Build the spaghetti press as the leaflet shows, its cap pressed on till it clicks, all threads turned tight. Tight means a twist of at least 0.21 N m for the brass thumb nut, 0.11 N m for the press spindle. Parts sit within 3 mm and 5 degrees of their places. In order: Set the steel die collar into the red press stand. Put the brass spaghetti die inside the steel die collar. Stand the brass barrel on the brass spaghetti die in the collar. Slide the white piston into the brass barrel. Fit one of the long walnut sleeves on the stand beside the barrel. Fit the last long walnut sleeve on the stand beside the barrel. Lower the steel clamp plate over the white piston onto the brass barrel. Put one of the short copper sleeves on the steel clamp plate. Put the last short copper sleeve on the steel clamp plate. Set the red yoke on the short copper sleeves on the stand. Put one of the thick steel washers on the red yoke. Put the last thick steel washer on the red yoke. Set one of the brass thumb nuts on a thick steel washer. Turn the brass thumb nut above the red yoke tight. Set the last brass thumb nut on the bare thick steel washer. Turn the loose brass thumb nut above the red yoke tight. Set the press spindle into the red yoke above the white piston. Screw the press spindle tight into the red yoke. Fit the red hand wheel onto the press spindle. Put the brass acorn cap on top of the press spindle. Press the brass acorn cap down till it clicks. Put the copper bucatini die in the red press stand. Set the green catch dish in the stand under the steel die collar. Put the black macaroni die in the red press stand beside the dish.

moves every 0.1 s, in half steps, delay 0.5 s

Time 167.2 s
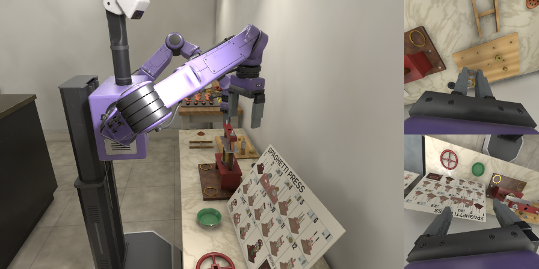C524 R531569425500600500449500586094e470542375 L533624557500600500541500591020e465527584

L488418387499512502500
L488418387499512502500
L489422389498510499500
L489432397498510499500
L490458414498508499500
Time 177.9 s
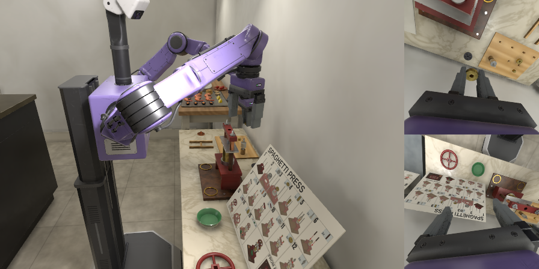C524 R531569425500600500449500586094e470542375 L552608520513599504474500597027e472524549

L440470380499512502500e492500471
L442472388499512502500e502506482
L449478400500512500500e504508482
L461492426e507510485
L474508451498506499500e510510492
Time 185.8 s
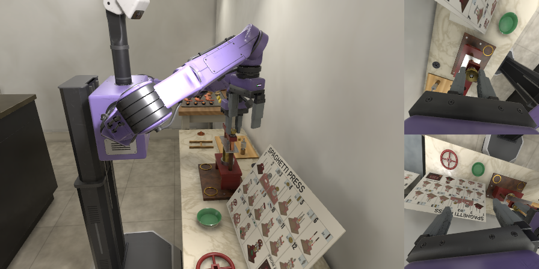C524 R531569425500600500449500586094e470542375 L531601477500600499405500470029e495572549

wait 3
L499500502500492500510
L499500502500456500509
L497502501502412501500e496466510
L497502501502376501500
L497502501502358501500e493448512
L497502501500352500500
L497502501500350500500e490448508
L500498500500350500500
L500498500500350500500e487446499
L502498501500350500500
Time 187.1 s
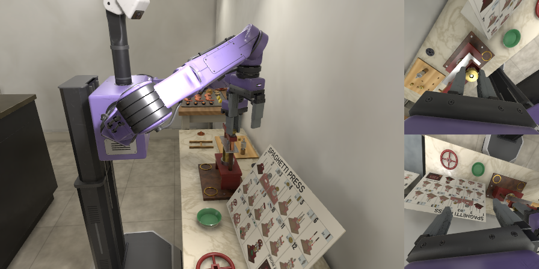C524 R531569425500600500449500586094e470542375 L531601477500600500434500425031e494566551

L500498500500350500500e483448497
L500500500500352500500
L500500500500352500500
L500500500500352500500e479450489
L502498501500352500500
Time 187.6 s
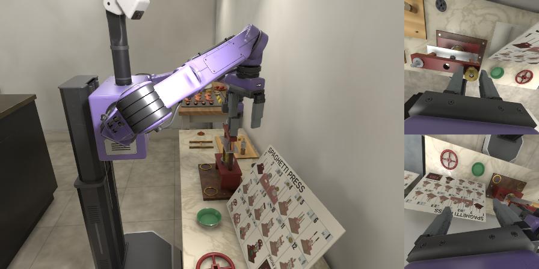C524 R531569425500600500449500586094e470542375 L530601477500600500530500404038e492555552

L500498500500352500500
L500498500500352500500e472452480
L500500500500352500500
L500500500500352500500
L499500502500352500500e469458474
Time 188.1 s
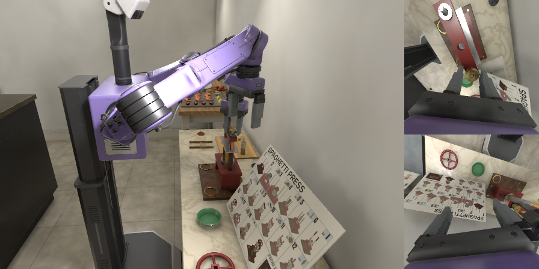C524 R531569425500600500449500586094e470542375 L530602477500600500597500474038e488545550

L499498502500352500500
L499498502500352500500
L500498500500352500500e466466467
L502500501500350500500
L500500500500350500500
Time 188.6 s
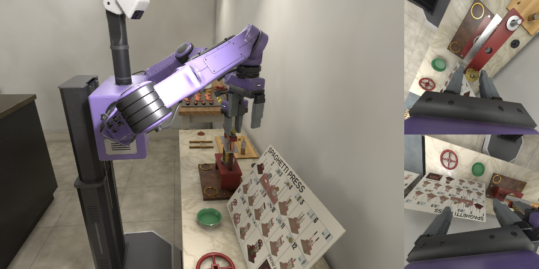C524 R531569425500600500449500586094e470542375 L530602477500600500573500568038e482535545

L502500501500352500500e467476465
L500498500500352500500e475484475
L500498500500352500500e487492487
L500500500500356500500e497498498
L502500501501374498500e501500503
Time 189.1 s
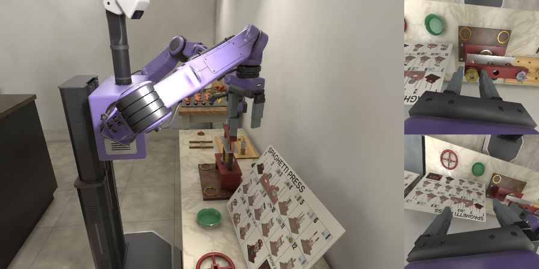C524 R531569425500600500449500586094e470542375 L530602477499600500481500598038e475528538

L500500500500408500462e506504509
L500500500500482500500
L499500502500556500500e524516529
L499500502500612500500
L499500502500638500500e537530542
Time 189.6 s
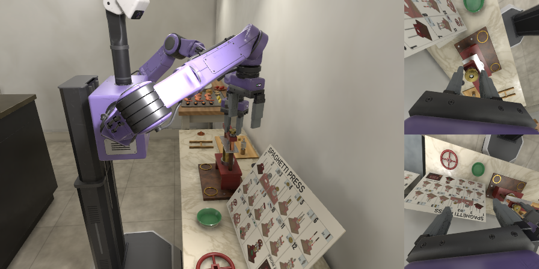C524 R531569425500600500449500586094e470542375 L531601477500600500405500531038e473526535

L500500500500646500500
L500500500500648500500
L500500500500648500500e535542534
L500500500500648500500
L500500500500648500500
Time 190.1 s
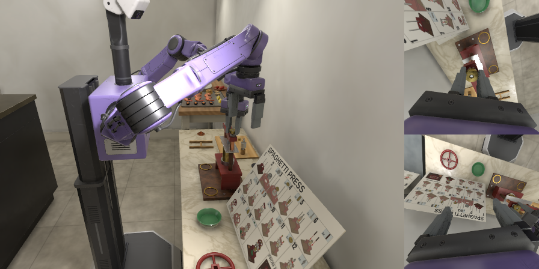C524 R531569425500600500449500586094e470542375 L530601477500600500421500562027e477529540

L500500500500648500500e532548527
L500500500500648500500
L500500500500648500500e531554522
L501500498500648500500
L499500497500650500500e525556513
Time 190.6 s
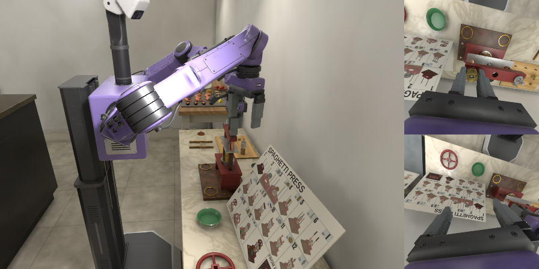C524 R531569425500600500449500586094e470542375 L530601477500600500520500598027e483537546

L499500497500650500500
L499500497500650500500e521556508
L499500497500648500500
L499500497500648500500e519556500
L498500499500648500500
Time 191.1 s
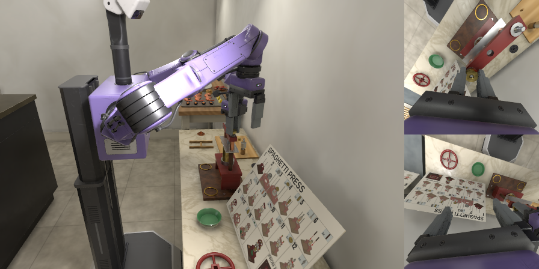C524 R531569425500600500449500586094e470542375 L530601478500600500590500544027e489547550

L498500499500648500500e515562498
L497500498500648500500
L497500498500650500500
L497500498500650500500e510556485
L497500498500650500500
